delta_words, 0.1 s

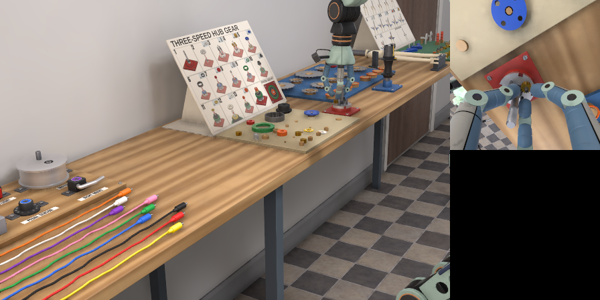R 331 491 1898, -6 100 -3, 8 3 100, 15, tips 0 -16 146, 15 9 146, -12 7 146. Base. Camera 551, -1 33 94, 100 4 0

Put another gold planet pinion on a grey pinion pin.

R right 0 open 3t500500500i500500500m497502500
